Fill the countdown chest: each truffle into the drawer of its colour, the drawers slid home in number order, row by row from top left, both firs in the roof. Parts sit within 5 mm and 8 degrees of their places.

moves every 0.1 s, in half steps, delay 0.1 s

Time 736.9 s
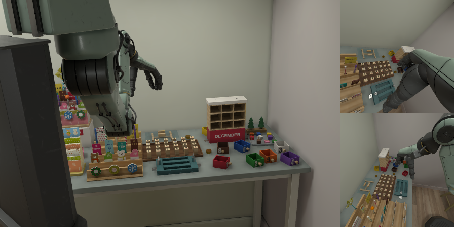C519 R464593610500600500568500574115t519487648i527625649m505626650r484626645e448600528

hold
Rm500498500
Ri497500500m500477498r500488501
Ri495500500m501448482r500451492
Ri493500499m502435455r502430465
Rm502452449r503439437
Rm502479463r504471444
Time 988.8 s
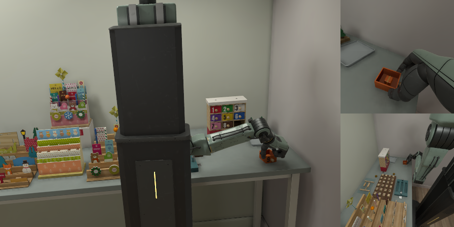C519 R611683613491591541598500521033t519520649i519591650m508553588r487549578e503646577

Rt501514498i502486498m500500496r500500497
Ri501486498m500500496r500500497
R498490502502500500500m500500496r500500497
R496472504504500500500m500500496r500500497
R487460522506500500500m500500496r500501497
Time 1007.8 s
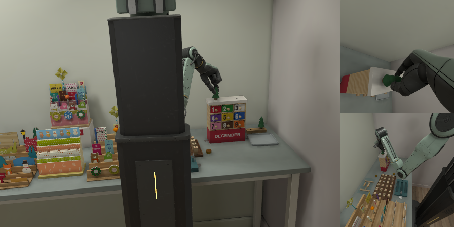C519 R554618683540590481551496586007t520539648i521577650m508554576r487552568e495628612

Rt500492500i499506500m500499503r500499503
Rt500490500i499507499m500497505r500497507
Rt499493500m500499509r500497508
Rt499497500i500501500r500498508
Rm500501507
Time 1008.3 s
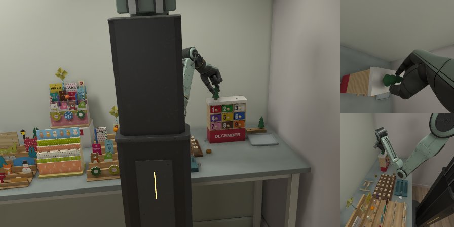C519 R555618683539590481551496586018t520530648i520583650m508551581r487549574e495628612

R500496500m500500505r500500503
R500486500t500501500m500500503r500500502
R500476500i500499500m500500502
R502470500
R512472498
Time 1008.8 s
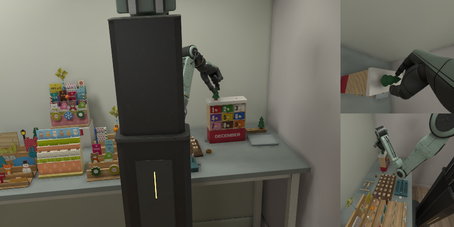C519 R555615683540590481551496586018t520530648i520583650m508552589r487548580e496627614

R538488495500498500500
R566508490498494500500
R586522488498484498500
R598530486498474496500
R600534484498470494500
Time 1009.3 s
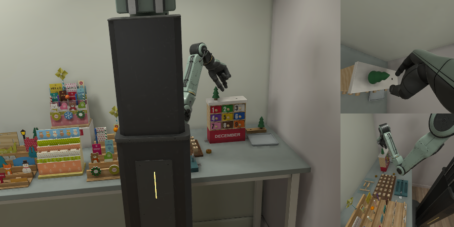C519 R568614682541589482546497589018t520530648i520583650m508552589r487548580e503625614

R598534484498468494500
R596534486498466492500
R598536486498464492500
R600538486500464492500
R598538488500466492500
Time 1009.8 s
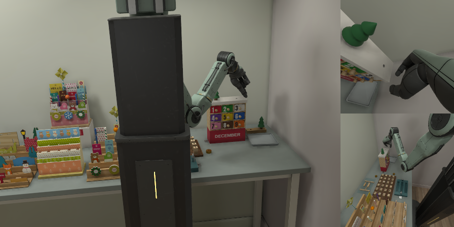C519 R596624678550587493516498599018t520530648i520583650m508552589r487548580e515624607

R594544498500466492500
R586552512500464492500
R567560530502466492500
R549564545502468492500
R529566557502468492500
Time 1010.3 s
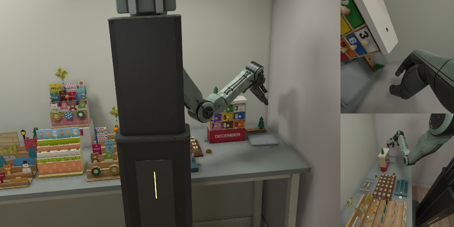C519 R620637680554583510483499599018t520530648i520583650m508552589r487548580e529618605

R514564568502468492500
R502560570502472492500
R498556566502476494500
R496552562502480496500
R495546558502486498500
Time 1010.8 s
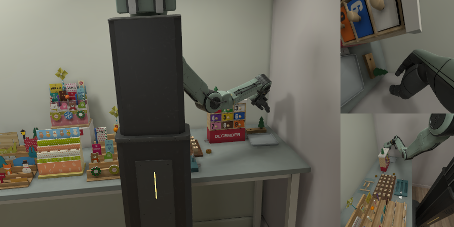C519 R625654698555580526457500590018t520530648i520583650m508552589r487548580e537609612

R495538548500492498500
R495520528
R496506508
hold
hold
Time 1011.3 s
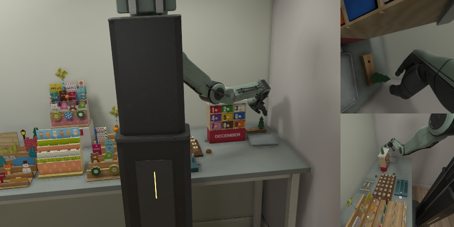C519 R624662708554579530451501587018t520530648i520583650m508552589r487548580e542602619

R498528502
R496556504502500500500
R496554502
R498538500
R500518498
